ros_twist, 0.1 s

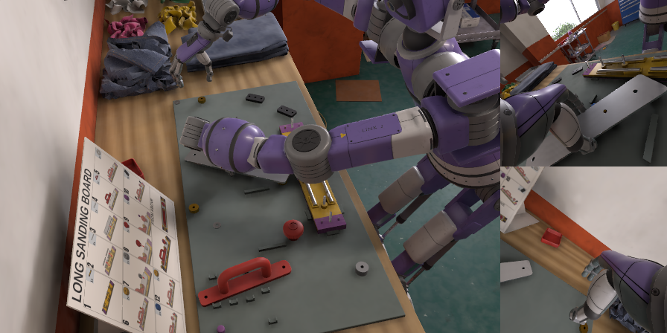R 571 -351 161, 0 0 -100, 100 0 0, 66, tips 15 6 124, 21 87 125, 4 88 125, -13 88 122. L 499 -117 30, -9 0 -100, 59 80 -6, 53, tips 15 -11 124, 21 -78 126, 3 -80 126, -13 -79 121. Base. Camera 587 813 915, -9 -71 -70, -98 19 -7

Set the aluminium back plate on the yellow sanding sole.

right_twist: {linear: {x: 0.000, y: 0.000, z: 0.000}, angular: {x: 0.00, y: 0.00, z: 0.00}}
right_gripper: {position: 0.066}
right_thumb: {thumb_x: 0.000, thumb_y: 0.000, thumb_z: 0.000}
right_index: {index_x: 0.000, index_y: 0.000, index_z: 0.000}
right_middle: {middle_x: 0.000, middle_y: 0.000, middle_z: 0.000}
right_ring: {ring_x: 0.000, ring_y: 0.000, ring_z: 0.000}
left_twist: {linear: {x: 0.002, y: -0.007, z: 0.064}, angular: {x: 0.00, y: 0.00, z: 0.00}}
left_gripper: {position: 0.037}
left_thumb: {thumb_x: 0.000, thumb_y: 0.000, thumb_z: 0.000}
left_index: {index_x: 0.000, index_y: 0.000, index_z: 0.000}
left_middle: {middle_x: 0.000, middle_y: 0.000, middle_z: 0.000}
left_ring: {ring_x: 0.000, ring_y: 0.000, ring_z: 0.000}
cmd_vel: {linear: {x: 0.000, y: 0.000}, angular: {z: 0.00}}
